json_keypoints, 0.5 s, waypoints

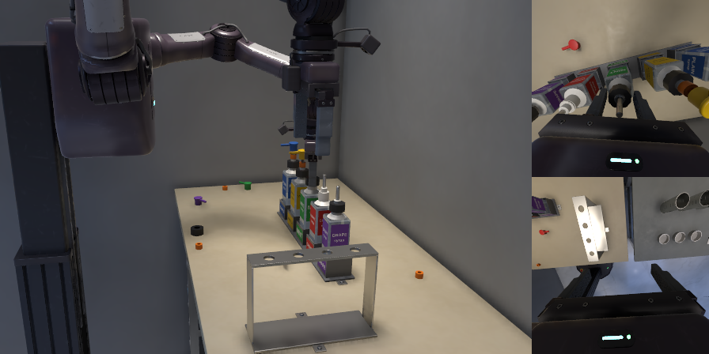R 376 -401 450, 0 0 -100, 0 -100 0, 110. L 569 180 191, 0 0 -100, 31 95 0, 47. Base. Camera 131 -1174 634, 21 93 -29, 98 -22 1
{"right": {"points": [375.9, -401.4, 569.5, 375.7, -336.0, 449.7, 375.7, -466.0, 449.3]}, "left": {"points": [569.4, 180.0, 311.2, 579.9, 211.6, 191.1, 558.8, 147.9, 191.2]}, "base": [0.0, 0.0, 0.000]}

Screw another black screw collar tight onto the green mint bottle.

{"right": {"points": [375.9, -401.5, 569.6, 375.6, -336.2, 449.7, 375.6, -466.2, 449.5]}, "left": {"points": [569.7, 179.8, 311.6, 578.4, 203.6, 191.6, 560.7, 155.7, 191.6]}, "base": [0.0, 0.1, 0.000]}
